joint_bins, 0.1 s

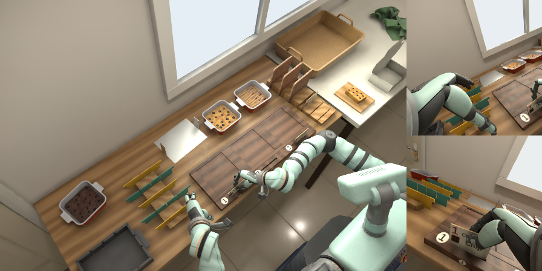R joints 113 18 -64 92 74 -99 138, 549 199 70, 13 46 -88, 99 -4 12, 0, tips 12 33 104, 16 43 105, 3 44 105. L joints 31 99 30 95 136 -89 54, 531 392 233, 16 -45 -88, -98 0 -17, 81, tips 13 10 103, 18 -89 104, 3 -89 105. Torso joints 88. Base. Camera 256 610 1217, 41 -34 -85, -64 -77 0

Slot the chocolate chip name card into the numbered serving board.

124 130 128 133 122 131 131 0 128 128 128 128 128 128 128 128 128 128 128 128 128 128 128 128 255 128 128 128 128 128 128 128 128 128 128 128 128 128
